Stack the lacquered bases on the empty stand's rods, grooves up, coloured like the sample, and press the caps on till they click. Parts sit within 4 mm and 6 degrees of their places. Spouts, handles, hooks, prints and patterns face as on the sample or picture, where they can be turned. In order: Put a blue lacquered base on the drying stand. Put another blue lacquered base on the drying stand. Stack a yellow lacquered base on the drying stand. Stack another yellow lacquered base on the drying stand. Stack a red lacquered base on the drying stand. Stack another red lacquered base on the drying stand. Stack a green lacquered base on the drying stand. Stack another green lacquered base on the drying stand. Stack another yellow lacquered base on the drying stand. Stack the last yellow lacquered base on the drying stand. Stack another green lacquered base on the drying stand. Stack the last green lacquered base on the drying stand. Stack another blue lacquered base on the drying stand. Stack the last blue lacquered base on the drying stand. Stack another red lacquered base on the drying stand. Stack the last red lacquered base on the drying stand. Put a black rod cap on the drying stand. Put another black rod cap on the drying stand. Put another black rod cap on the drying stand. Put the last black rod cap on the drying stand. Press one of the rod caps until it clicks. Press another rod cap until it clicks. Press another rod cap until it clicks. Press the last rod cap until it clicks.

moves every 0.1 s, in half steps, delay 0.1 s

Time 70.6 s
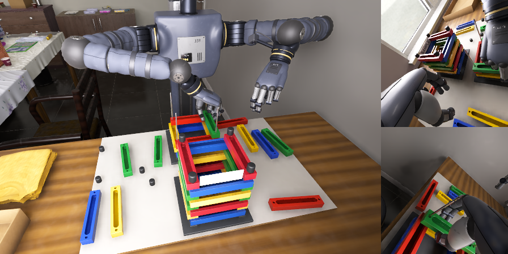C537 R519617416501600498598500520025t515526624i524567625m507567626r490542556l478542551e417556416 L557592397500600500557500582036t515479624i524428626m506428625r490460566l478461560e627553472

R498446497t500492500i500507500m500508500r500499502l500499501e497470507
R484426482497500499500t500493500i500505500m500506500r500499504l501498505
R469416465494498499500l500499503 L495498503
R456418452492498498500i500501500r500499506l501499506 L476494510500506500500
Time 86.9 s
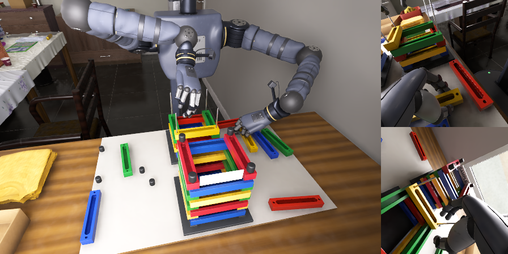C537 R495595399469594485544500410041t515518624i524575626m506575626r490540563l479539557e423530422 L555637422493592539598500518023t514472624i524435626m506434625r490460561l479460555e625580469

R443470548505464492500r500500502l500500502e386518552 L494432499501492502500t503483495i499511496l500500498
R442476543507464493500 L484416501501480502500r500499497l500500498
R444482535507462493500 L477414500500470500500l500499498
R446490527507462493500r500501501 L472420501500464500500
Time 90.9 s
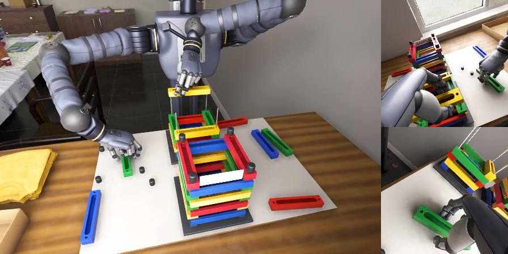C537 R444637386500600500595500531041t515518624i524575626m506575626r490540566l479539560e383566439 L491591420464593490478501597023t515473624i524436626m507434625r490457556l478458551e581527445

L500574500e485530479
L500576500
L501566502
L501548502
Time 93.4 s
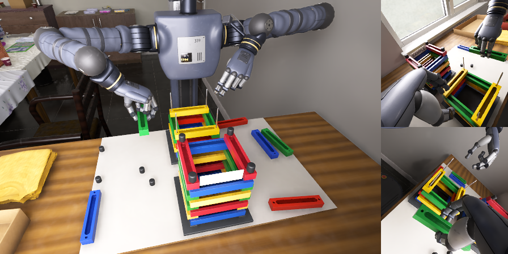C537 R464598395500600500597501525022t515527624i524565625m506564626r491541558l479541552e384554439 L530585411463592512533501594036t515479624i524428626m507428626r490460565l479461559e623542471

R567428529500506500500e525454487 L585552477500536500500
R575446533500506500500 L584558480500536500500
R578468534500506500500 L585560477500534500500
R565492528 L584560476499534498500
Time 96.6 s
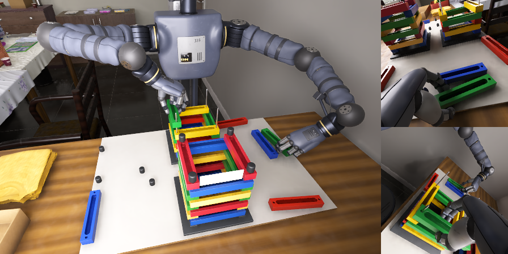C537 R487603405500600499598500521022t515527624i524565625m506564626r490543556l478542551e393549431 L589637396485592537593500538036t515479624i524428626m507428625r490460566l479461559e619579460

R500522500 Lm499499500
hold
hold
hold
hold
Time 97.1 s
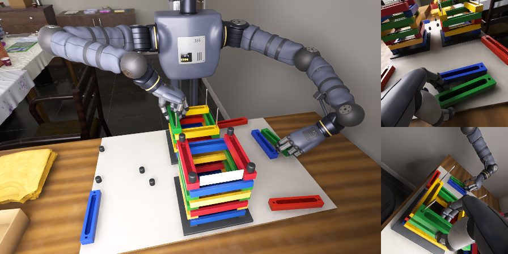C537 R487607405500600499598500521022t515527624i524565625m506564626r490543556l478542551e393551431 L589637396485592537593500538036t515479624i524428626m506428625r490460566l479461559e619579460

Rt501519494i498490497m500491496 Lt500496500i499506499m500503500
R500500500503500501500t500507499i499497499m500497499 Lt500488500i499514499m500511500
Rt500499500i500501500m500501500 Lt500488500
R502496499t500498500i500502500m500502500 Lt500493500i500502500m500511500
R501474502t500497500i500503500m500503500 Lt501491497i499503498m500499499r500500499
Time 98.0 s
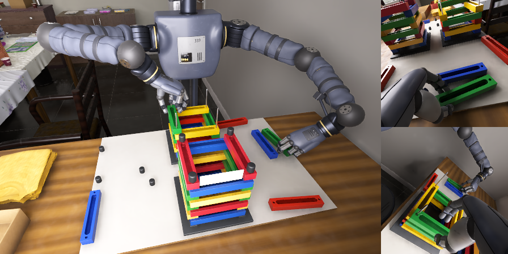C537 R485596403501600497598500521037t515520625i523572626m507572626r490543558l478541552e392547433 L589637396485592537592500538023t515471624i523434625m506433625r490460563l479461557e619579460

R445502431489500497500r500499504l501499504 L493450500
R438530423487502499500r500501503l500500503 L472430501500502500500m500507498r500500497l500500498
R441538424487502499500r500500502l500500502e487520506 L449422501502504499500i499511497r500500497l500500498e503462498
R442542426487500499500r500500502l500500502e490518504 L430424501502506499500e497462492
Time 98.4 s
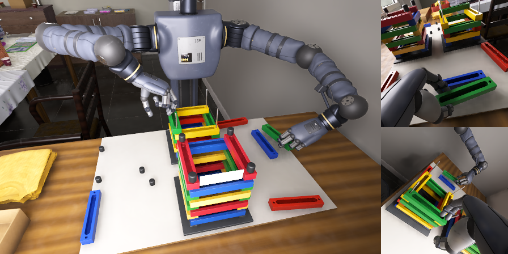C537 R476595390502600491598500520041t514518625i523575626m507575626r490541563l479539557e389551434 L586628396485592537593500538023t515472624i524434625m506434624r490460560l479461555e620575461

R442542426487500499500 L419432503500508500500e492468486
R442542426487502499500r500499501 L415436504501508502500t502483495r500499498l500499498e488470484
R443540427486502497500r500499501 L414438502501506502500
R443540427486500497500 L414436502500506500500
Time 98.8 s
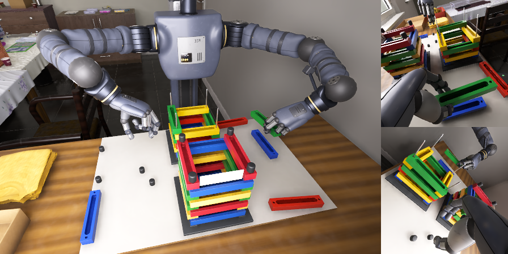C537 R462605371504598481598500520042t514518625i523575626m507575626r490541565l478539559e388557434 L568611396487591539595499532023t515472624i524435625m506434625r490459558l479460552e617566458

R442540426487500499500r500500501 L415436504500508500500
R442540426487500499500r500500501 L417436503501508502500r499499499l500499499
R444542426487502499500e519520481 L417438503501508502500e464470468
R444542426487502499500e522520479 L415440504500508500500e460464471
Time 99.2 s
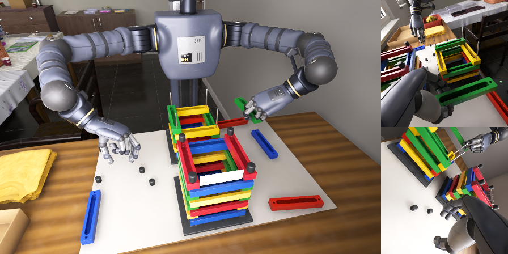C537 R450613357506596473598500520042t514518625i523575626m507575626r490540566l478539559e390561432 L552599397489591539596499528023t515472624i524435625m506434625r490459557l479459551e613562453

R443540427486500500500e529526475 L412442503500508500500r500498499e455466469
R444542429486500500500e536532471 L411446504500506500500e452472469
R449544433487502499500e541534467 L412456503500506500500e451478471
R465546456492502498500e536530475 L430482501499506503500e459488476
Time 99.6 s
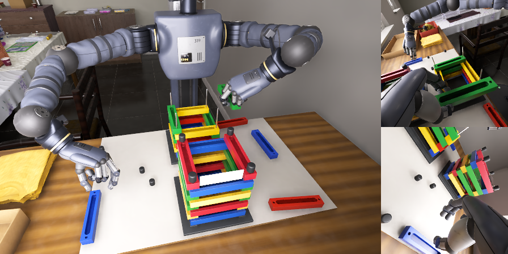C537 R438622341507593464598500519042t514518625i523575626m507575626r490540566l478539559e397567426 L533587398492591540598499522023t515472624i524435625m506434625r490457556l478459551e603555446

R482542478 L453506501501504502500
R493524493 L479510501
R502506499498500501500 L495504503
hold
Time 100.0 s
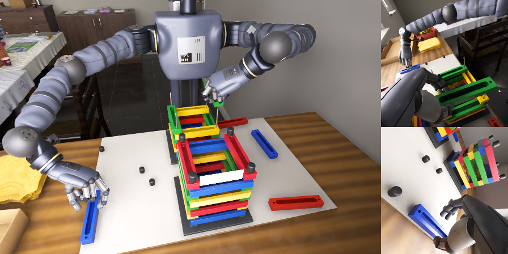C537 R433630334508592461598500519042t515518625i523575626m507575626r490540566l478539559e403572422 L522585398493591540598499519023t515472624i524435625m506434625r490457555l478459551e596554443

hold
hold
hold
R499514498 L502502499503498501500
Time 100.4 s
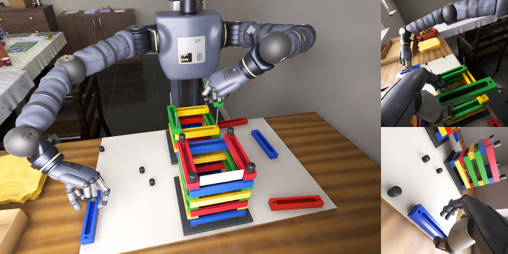C537 R433630334507591460598500519042t515518625i523575626m507575626r490540566l478539559e402572422 L522585398493591540598500519023t515472624i524435625m506434625r490457555l478459551e597554443

R497528499 L502502499505496504500
R498534501 L500504500505496504500
R500528500 L500508500
R500516500 L499514503
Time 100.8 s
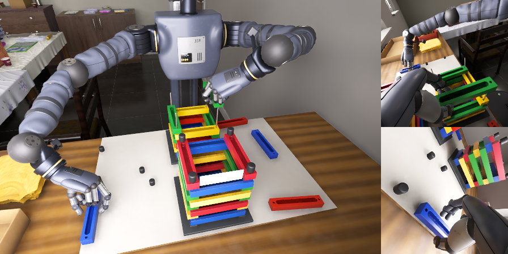C537 R433636334507591460598500519042t515518625i523575626m507575626r490540566l478539559e404576422 L522586398490590543598501521023t515472624i524435625m506434625r490457555l478459551e597555443

L501522502502500499500
L501530502
L500542500
L500562500
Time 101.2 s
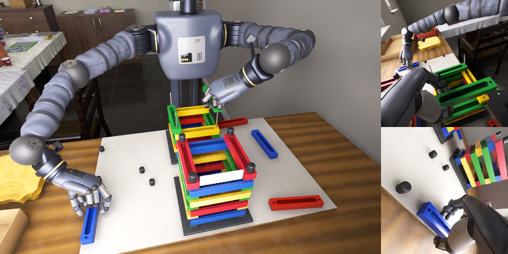C537 R433637334508591460598500518042t515518625i523575625m507575626r490540566l478539559e404576422 L522593398490590543598500521023t515472624i524435625m506434625r490457555l478459551e598559442

Ri501500500 L500574500t503483495m500506498e504532500
L502564499e503526501
L502544499e503522501
L500522500e504514502
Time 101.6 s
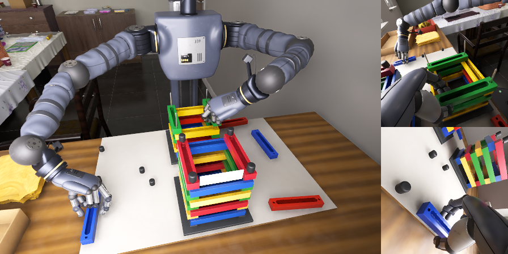C537 R433637334508591460598500519042t515518625i524575625m507575626r490540566l478539559e404576422 L522606398490590544598500521023t515472624i524435625m507434625r490457555l478459551e598565442

Le501502502
L500502500
Ri500501500
Rt500505500i500496500m500495499 Lt502487497i498509498m500504499
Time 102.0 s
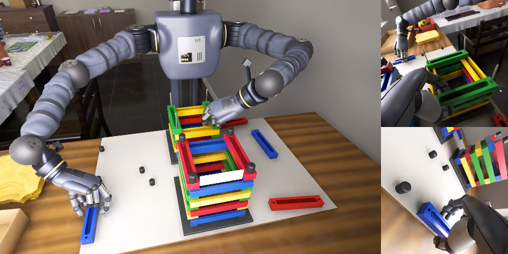C537 R433637334508591460598500518041t515518625i524574625m507575626r490540566l478539559e404576422 L522607398490590543598500521023t515472624i524435625m507434625r490457555l478459551e598566442

Rt500513500i500488500m500487499 L500500500498500501500t501496499i499503499m500502499
Rm500487500 Lt500501500i500499500m500499500
Rt500512500i500487500m500489500 Lt500502500i500498500m500498500
Rt501505498i499500499m499499498r500500499 L498496501t500503500i500497500m500496500
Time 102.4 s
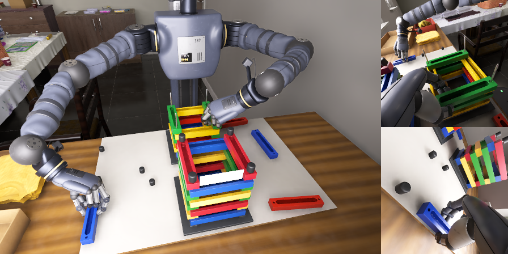C537 R433637334508591460598500519024t514526625i524566626m507565627r490540566l478539559e404576422 L522607398490590542598501521027t515474624i524433626m507432625r490457555l478459551e599566443

Rt502514495i499497498m499496496r500500497l501500498 L500472500t500504500i500496500m500496500
R499498498t503523492i498493497m499492495 L500444500t500507500i500493500m500494500r500502504l500500503
R500474500t503523492i499491497m499490496r500500497l501500497 L504416500l500501503e499454503
R503444501500502500500t502522493i499488497m499487496r500500497 L511404503r500502507l501502506e498444504
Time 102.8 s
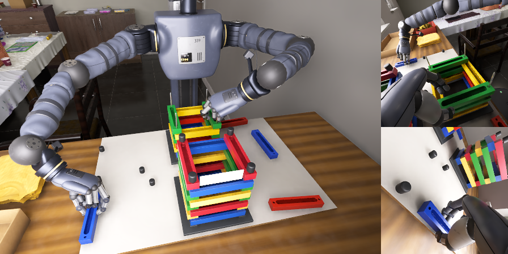C537 R433636334507592460598500519023t515529624i524567625m506567625r490540564l479539557e404576422 L522599398490590543598501521037t515479624i524427626m507427625r490458557l478459552e599563443

R509414506500512500500t501515496i499491498m500490497l500500498 L536412508497498499500r500500504l500501503
R515398512500522500500m500491497r500500497l500500498 L562440513493498497500r500500503
R521390515499530498500r500500497l500501498e453432534 L580488514491498496500r500500502l500500502
R525394517500536500500l500501498e460434534 L585538515489498497500r500500502
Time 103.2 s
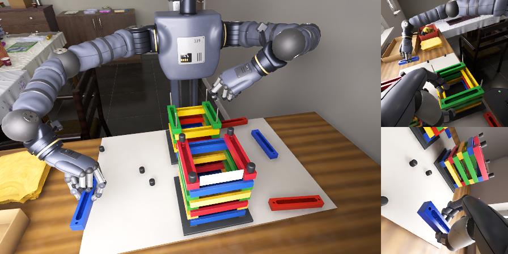C537 R435615336502591459600500504023t515528624i524566625m506566625r490540560l479540554e395564427 L534584400491592538597500523041t515482624i524425626m507426625r490459563l478460556e606554448

R528400518500538500500r500501497l500501498e467442535 L584568514489498497500r500500502
R531404519500538500500e478448528 L578576512491498496500r500500502l501500502
R536416524500538500500e485448526 L571582512491500496500
R542426530499538498500t501517495r499501499l500501499e490448522 L567584512489500497500r500501501
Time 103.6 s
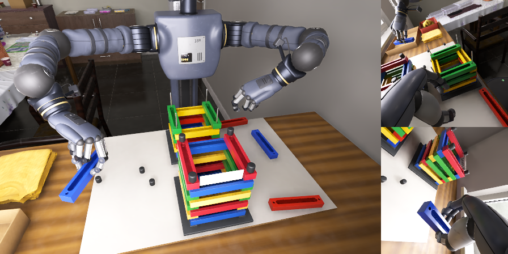C537 R442594340490591460597501476023t515528624i524566625m506566625r490541557l478541552e390552434 L551600402492595531597500524041t515482624i524425626m507426625r490459565l479460559e618561458

R551442536501538497500t500516496 L567584512489498497500r500501501
R562452542502538499500t501518494i499491497m500490496l500501499 L568582511489498497500
R570468548502538499500t501521493i499490497m500489495r500501499 L567584512489498497500
R575480552500538500500t502523492i499489497m500488495 L561582511491498496500e525526541
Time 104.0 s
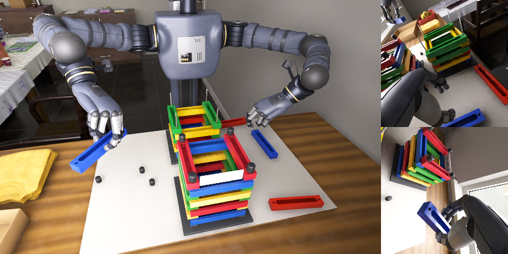C537 R454584349480591465587500450023t514528624i524566625m507566625r490542557l478542551e390541437 L565618405493597523597501525041t515482624i524425626m507426625r490460566l479460559e625570468

R581492558500538500500r500501499 L542570507493498497500
R585496560502540499500e549444488 L520552502
R588500561502540499500e564442481 L506530501499500498500
R588500561500538500500e575446477
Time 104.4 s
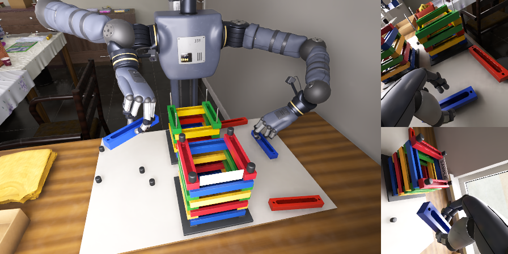C537 R472583362470591472570500428022t514528624i524566625m507566625r490543556l478542551e400530434 L571630405495598520597500526041t515482624i524425626m507426625r490460566l479460559e627573471

R589500562500538500500e584450476
R589500562502538499500e597452477
R588500561502538499500e606456481
R588502561500538500500e612462487
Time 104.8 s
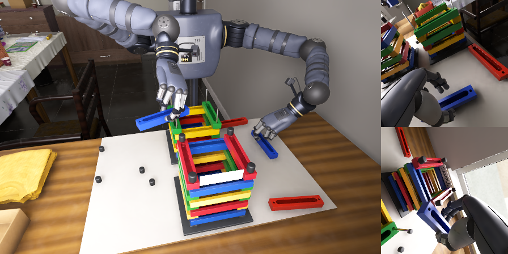C537 R490583376464591481547501412022t514528624i524566625m507566625r490543556l478542551e421520429 L571630406495598520597500526041t515482624i524425626m507426625r490460566l479460559e627573471

R585502560499538498500e615470492
R580504556500536500500e611478497
R564508545502528499500e592488499
R545512533502520499500
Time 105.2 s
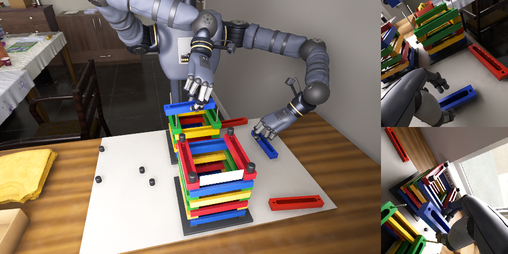C537 R507584388460591491523500403022t514528624i524566625m507566625r490543556l478542551e443515428 L571630406495598520597500526041t515482624i524425626m507426625r490460566l479460559e627573471

R522508517
R506502506500504500500t501516496i499493498m499491497
hold
hold
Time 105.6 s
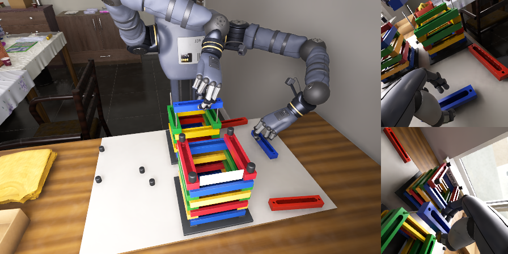C537 R510585390460591493518500402023t514528624i524566625m507566625r490543556l478542551e448515428 L571630405495598520597500526041t515482624i524425626m507426625r490460566l479460559e627573471

R498502501499498498500 L497504499500502500500
R497508502 L496510500500504500500
R497514502 L496518500
R498520501 L497526499
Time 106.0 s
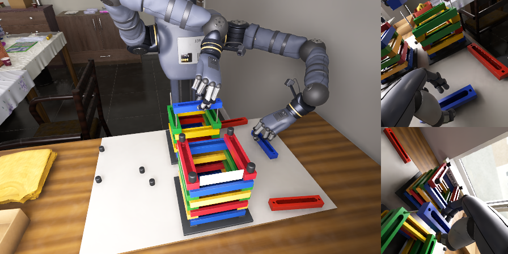C537 R509587390461592492519500402023t514528624i524566625m507566625r490543556l478542551e447515428 L571632406495598520597500524041t515482624i524425626m507426625r490460566l479460559e627574470

R500524500 L500528500
R502530499 L503524501
R500544500e501532476 L500514500
R498554501e501542468
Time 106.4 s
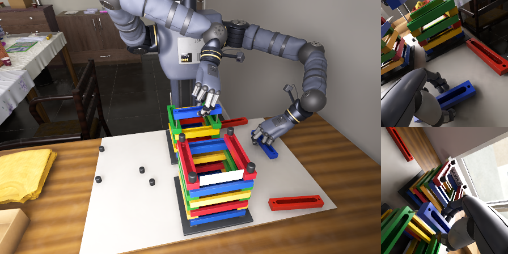C537 R510592390460592492519500402023t514528624i524566625m507566625r490543556l478542551e448517427 L571637406495598520597500524041t515482624i524425626m507426625r490460566l479460559e626576470

R497550499
R500534500
R501516502
R501504502
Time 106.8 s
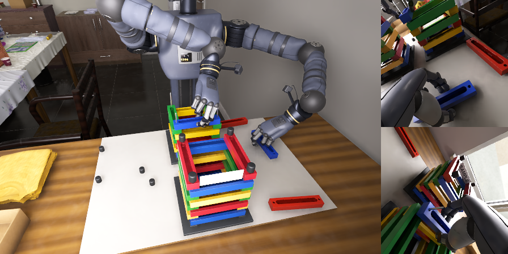C537 R509602390460592492519500402023t514528624i524566625m507566625r490543556l478542551e449524422 L571637405495598520597500524041t515482624i524425626m507426625r490460566l479460559e626576470

hold
hold
hold
hold
R500500500499500498500t501509498i499497499m499495498 Lt500491500i500510500m499508500
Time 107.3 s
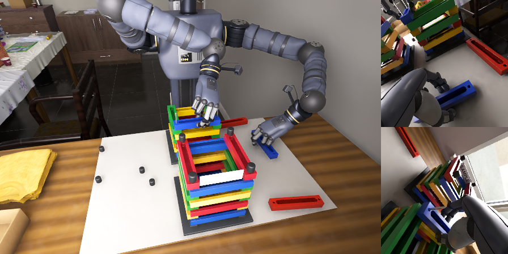C537 R509602390460592492519500402023t514528624i524566625m507566625r490543556l478542551e449524421 L571637405495598520597500524041t515482624i524425626m507426625r490460566l479460559e626576470

Rt501500500i500499500m500499500 L500500500498500501500t500488500i500513500m499511500
Rt500498500i500501500m500502500 Lt500488500i500514499m500511500
R498494501t500497500i500503500m500503500 Lt500490500i499507499m500507500
R498472501t500497500i500504500m500504500 Lt501495499i499504499m500501500
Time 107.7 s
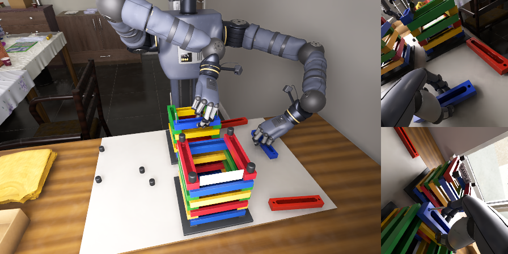C537 R509602390461592492519499402026t514526625i524567625m507567625r490543556l478542551e449524421 L571637405495598519597500524025t515474625i525435626m506434625r490460566l479460559e626577470

R494450499500498500500t500493500i500508500m500507500r500499502l500499501 L501496502t502486495i498508497m500504497r500500498l500500498
R470448493501486494500i500506500r500497503l501498505 L499474503t503477492i498512496m499509496r500500497
R440462488504474488500r500498506l500499503 L496446500502498499500t503475491i498513495m499510495l501500497
R423480482507468484500r500499504l501499506e363510519 L484422501502488499500t503475492i498514496m499511496r500500497e508464509
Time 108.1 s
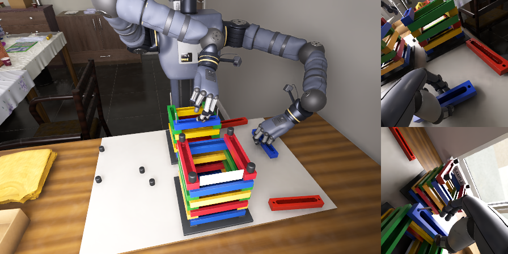C537 R507594390463592490523499403038t514520625i524574625m507573625r490541558l478541552e442521423 L571635406495598519597501524023t515473624i524436626m506435625r490460565l479460558e627576471

R420494482507468484500t501500500l501499504e362524525 L473410505500476500500r500500497l501499498e514456519
R423498482507468484500r500500502e367540529 L469414510500470500500l500500498e516460525
R427500485508466486500r500500502l500500502e371550536 L469422510500466500500r500500497l500500498e512464523
R426502483509466485500r500500502l500500502e384554542 L465426508501464502500e510464520
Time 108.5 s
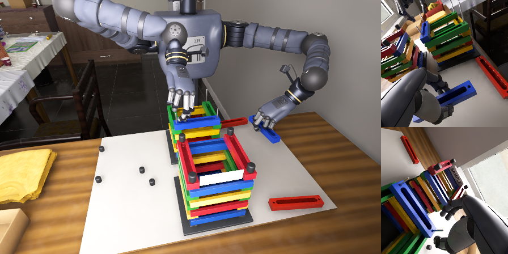C537 R489591385478597487548499413041t515519625i524575625m507575625r490540562l479539558e407529430 L565616407492598519591500541023t515473624i524436626m506435625r490460561l479460555e630566475

R423502479512468485500r500500502 L462426507501464502500r500499497l500500498
R422500478511468488500r500500502 L461428510500464500500
R423500479511466488500r500500502 L461430510500462500500
R426500480511466488500 L458436512500462500500r500499498l500499498
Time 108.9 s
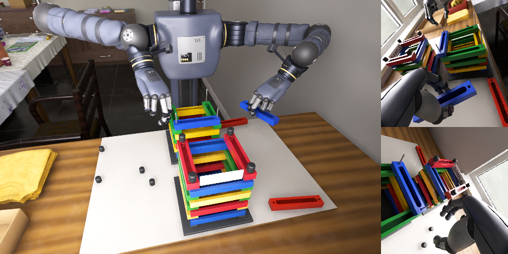C537 R475592382490599491566500425041t515519625i524575625m507575625r490540565l478539560e391538438 L558602408488598516579500561023t515473624i524436626m506435625r490460558l479460553e631560478

R429500481513468490500 L453444511501464502500
R442500482509474492500 L446452512501464502500e489456493
R459500488506480494500 L444460512500464500500r499499499l500499499e483450487
R478500495503490498500 L440468514500464500500
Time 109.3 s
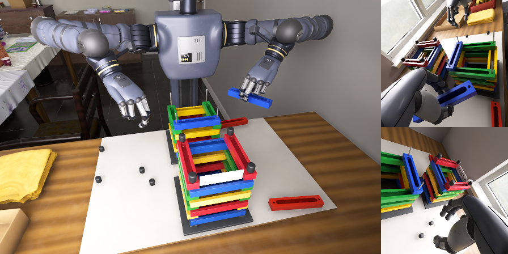C537 R460592378500600498582499443041t515519625i524575625m507575625r490540566l479539560e381549445 L546588411483598511557500582023t515473624i524436626m506435625r491459556l478459551e628549477

L435474517501462502500
L429482518501462502500
L426488518500464500500
L422494518500464500500
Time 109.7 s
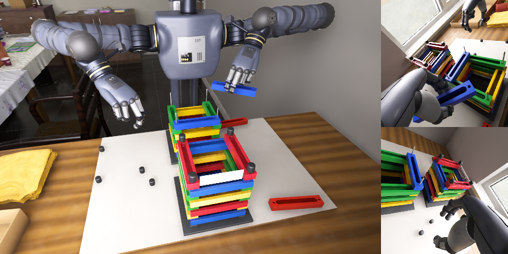C537 R458592377500600500584499445041t515519625i524575625m507575625r490540566l479539560e381549445 L534584414481598507535500594023t515473624i524436626m506435625r490458556l478458551e623541472

L417498519500462500500e425440448
L417502519501462502500e413440448
L420502519501464502500e405444451
L423502520500466500500
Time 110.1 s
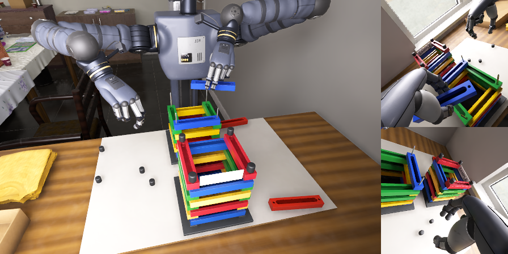C537 R458592377500600500584500445041t515519625i524575625m507575625r490540566l479539560e381549445 L517583417480598502509500600023t515473624i524436626m506435625r490458556l478458551e608529461

L426504518500466500500
L440508514501472502500
L457510510501480502500
L480506506
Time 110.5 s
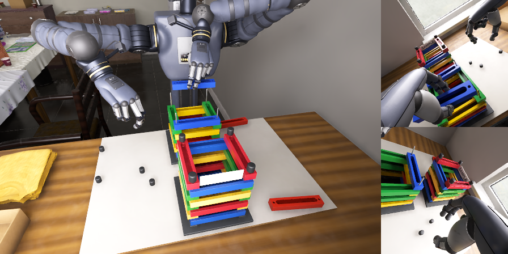C537 R458592377500600500584500445041t515519625i524575625m507575625r490540566l479539560e381549445 L501584421480598497485500599023t515473624i524436626m506435625r490458556l478458551e587521452

L495502503
L501500502500500500500
hold
L500500500
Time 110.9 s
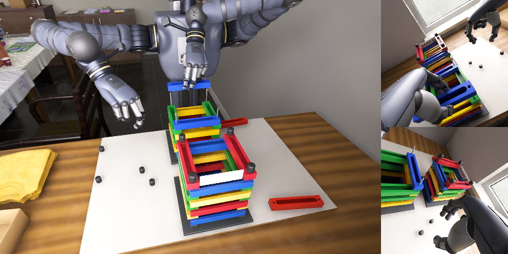C537 R459592377500600500584500445041t515519625i524575625m507575625r490540566l479539560e381549445 L498585422480598496481500598023t515473624i524436626m506435625r490458556l478458551e582520451

L500504500497498499500
L500510500
L501516502497498499500
L503520501
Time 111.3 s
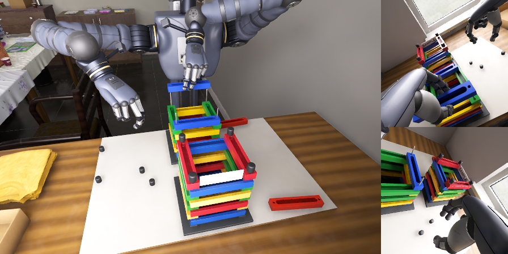C537 R458592377500600500584500445041t515519625i524575625m507575625r490540566l479539560e381549445 L498586422480598495480501598023t515473624i524436626m506435625r490458556l478458551e581520451

L500524500
L500530500
L500544500e490514487
L500554500e485518483
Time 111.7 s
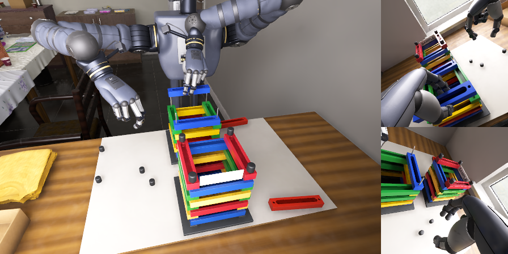C537 R458592377500600500584500445041t515519625i524575625m507575625r490540566l479539560e381549445 L498592422480598494479502598023t515473624i524436626m506435625r490458556l478458551e580522449

L500548500e488520484
L500534500
L501518502
hold
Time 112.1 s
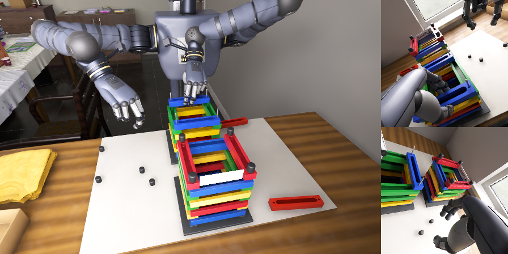C537 R458592377500600500584500445041t515519625i524575625m507575625r490540566l479539560e381549445 L498602421480598494480502598023t515473624i524436626m506435625r490458556l478458551e578526445

hold
Lt502481494i498511497m500508497r500499500
Lt500493499i499504499m500503499
Lt500501500i500499500m500499500r500501500
L500496500t500502500i500498500m500498500r500501500
L502474499t500503500i500496500m500497500
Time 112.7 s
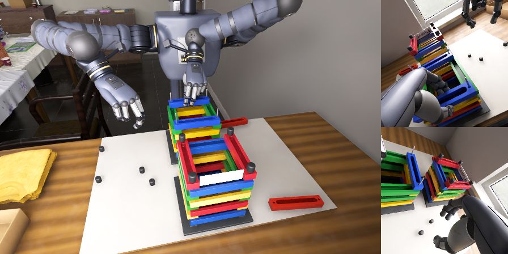C537 R458592377500600500584500445041t515519625i524575625m507575625r490540566l479539560e381549445 L498602422480598494480502598026t514475625i524435626m506434625r490458556l478458551e578526445

R504498502 L507448496t500504500i500496500m500496500
R521494515502504499500e504486500 L532442480499500498500t501507500i500491500m500492500r500501502l501502502
R542488530503508498500 L561450462501502497500t501505499r500501506l501502505
R567484543503514498500 L582466451502504496500t501503500i500495499r500501505
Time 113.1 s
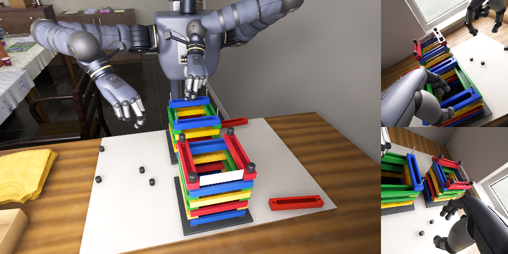C537 R461591379501600501582499443041t515519625i524575625m507575625r490540566l479539560e382547444 L503592419481598494480502598037t515480625i524428626m506428625r490459557l478459552e587523451

R582480552503516498500 L591478445502504496500e578512538
R585478557503518498500 L592484443501502494500r500500505l500501504e574514539
R584478558505518497500 L589482442501502494500t500499500e566518537
R582478560504518495500 L589486442501504494500r500500504l500500503e559522534
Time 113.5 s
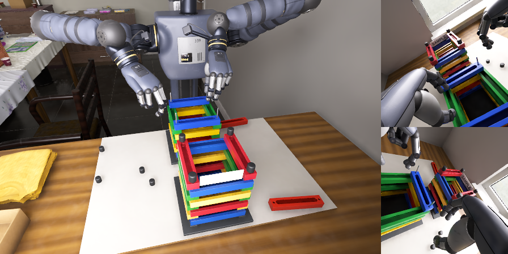C537 R476587389502600502576500435041t515519625i524575625m507575625r490540566l479539560e386542442 L520588408484599496482501598042t515482625i524425625m506425625r490460562l479461556e600525457

R583478557504518495500 L588490440500504496500
R585480557504518495500e558442480 L586500437500502496500
R585480557504518495500 L582510432501502494500
R584484558504520495500 L575522427500504493500
